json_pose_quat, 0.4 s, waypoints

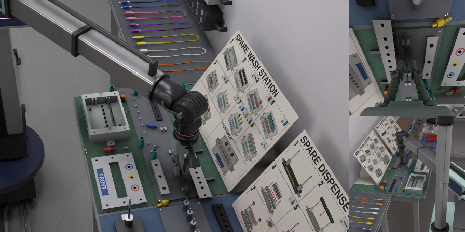R 805 586 40, 0 0 -100, 1 -100 0, 15. Base. Camera 1760 216 1137, -71 25 -66, 25 96 9
{"arm": {"position": [0.805, 0.586, 0.040], "rotation": [0.001, -1.000, -0.006, 0.001], "gripper": 0.015}, "base": [0.000, 0.000, 0.000]}

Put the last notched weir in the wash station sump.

{"arm": {"position": [0.805, 0.586, 0.034], "gripper": 0.000}}
